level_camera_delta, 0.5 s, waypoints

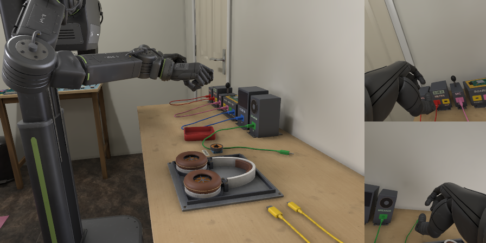R 66 138 823, 58 75 32, 81 -49 -33, 10, tips 14 23 91, 15 56 91, 5 36 62, -8 34 56, -18 33 50. L -1 137 1356, 65 75 -16, -70 50 -51, 12, tips 14 -22 91, 14 -56 92, 6 -36 62, -8 -34 55, -18 -32 50. Base. Camera 343, -1 29 96, 100 4 0

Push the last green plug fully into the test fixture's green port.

R499500499500500500501t500500500i499500501m500500500r500500500l500500500 L499499499500500500499t500499500i500500500m500500500l500500500 B488405434
